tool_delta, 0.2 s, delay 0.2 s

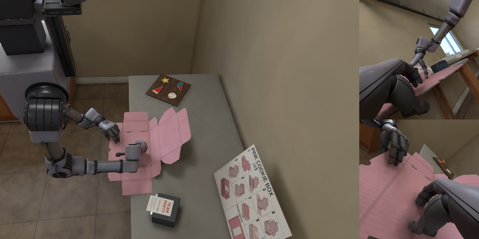R -129 1234 776, 9 100 1, 3 -1 100, 42, tips 15 18 124, 23 75 125, 5 75 126, -11 40 66, -27 38 60. L -276 1253 869, 51 62 -60, -56 77 31, 42, tips 15 -18 124, 23 -75 125, 5 -75 125, -11 -40 66, -27 -38 59. Base. Camera 1252, 6 76 65, 100 -8 0

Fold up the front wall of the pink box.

R505499512498500499498t500501500i500501501m500501500r500500501l500500500 L504490490499499499501t500500500i500499500m500500500r500500499l500500500 B500500500
